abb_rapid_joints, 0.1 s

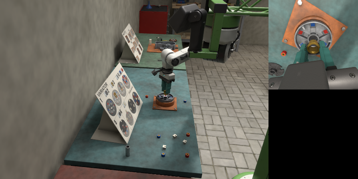R joints 114 88 -120 132 67 -69 163, 527 -325 96, 0 0 -100, -64 77 0, 30. Torso joints 539. Base. Camera 543 1056 799, 12 -88 -46, -99 -14 1
MoveAbsJ [113.9,88.1,-120.1,132.1,67.4,-69.5,163.3], vmax, fine, tool0;
g_MoveTo 29.8;
Set_torso [538.8];
Set_base [0.0,0.0,0.0];

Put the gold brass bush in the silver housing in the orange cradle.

MoveAbsJ [113.9,87.1,-120.7,131.5,66.5,-69.6,163.1], vmax, fine, tool0;
g_MoveTo 0.0;
Set_torso [539.8];
Set_base [0.1,0.1,0.0];
